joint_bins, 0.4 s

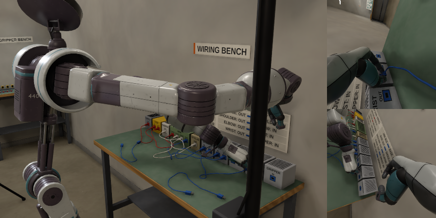R joints 88 67 -76 70 -72 61 122, 760 -584 306, 15 -13 -98, 63 77 0, 14, tips 24 34 133, 26 83 136, 9 55 93. L joints 84 -17 -118 47 30 -14 20, 772 -433 55, 68 -6 -73, 0 100 -9, 1, tips 24 -42 152, 27 -71 155, 9 -56 78. Torso joints 557. Base. Camera -370 -1276 739, 58 77 -27, 80 -60 -2

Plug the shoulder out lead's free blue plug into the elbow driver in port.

128 128 128 128 128 128 128 30 128 128 128 128 128 128 128 128 128 124 130 137 127 134 126 112 0 128 128 128 128 128 128 128 128 128 128 128 128 128
